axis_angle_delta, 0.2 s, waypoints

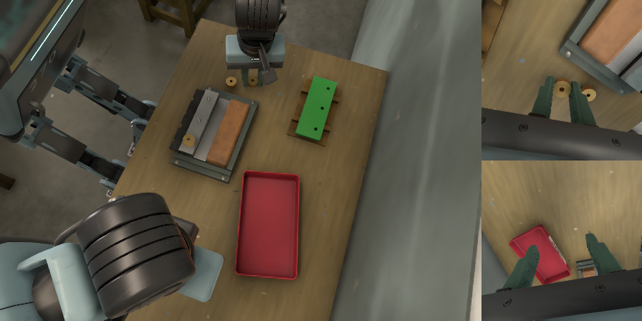R 517 -287 200, 0 0 -100, -100 0 0, 66. L 482 124 41, -1 0 -100, -93 -36 1, 22. Base. Camera 597 -279 663, -12 32 -94, 94 33 0

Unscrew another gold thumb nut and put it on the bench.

right position: 0.0 0.0 0.0
left position: 0.0 0.1 -1.6; rotation: 0.00 0.00 -1.00 19.9; gripper: 0.0
base: 0.0 0.0 0.0
